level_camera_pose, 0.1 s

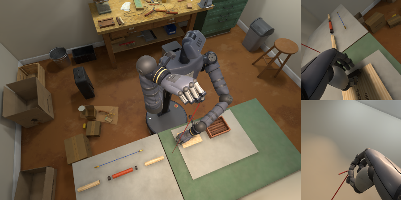R 160 465 253, 61 57 -55, 42 -82 -38, 0, tips 17 41 107, 19 51 108, 6 45 63, -10 43 56, -22 42 51. L 248 1273 380, 0 100 0, 94 0 35, 26, tips 15 -26 124, 21 -68 125, 4 -68 125, -13 -68 122, -28 -70 109. Base. Camera 2170, 0 87 50, 100 0 0
R540616313561557445542418462000t500500500i500500500m500500500r500500500l500500500 L562818345500600500594500535026t500500500i500500500m500500500r500500500l500500500 B500500500

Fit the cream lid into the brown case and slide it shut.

Rt504521484i504482486m500500501 L562822345500600500594500535027r500501500
